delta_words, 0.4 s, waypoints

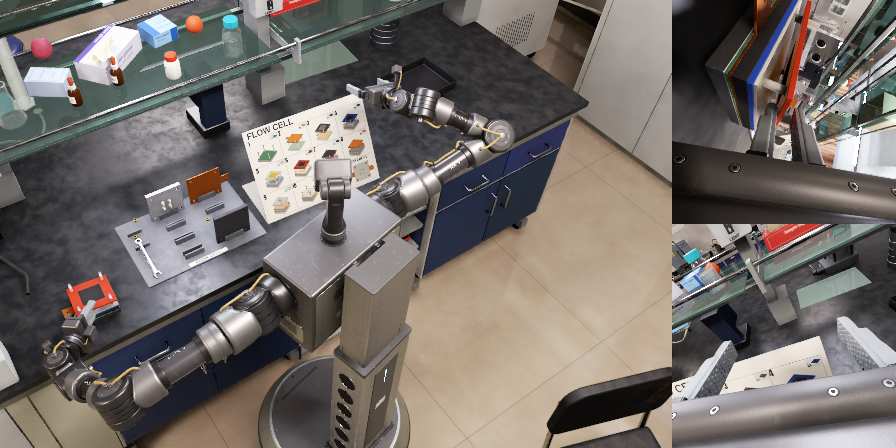R 140 1342 1754, -54 29 79, 84 18 51, 110. L -643 1642 1083, 13 15 98, -10 -98 16, 16. Base. Camera 1710, 3 76 65, 100 -3 0

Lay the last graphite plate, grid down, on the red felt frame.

R right 0 L right 2 down 2 near 4 tipnear 15 tipright 9 close 1 B500500500
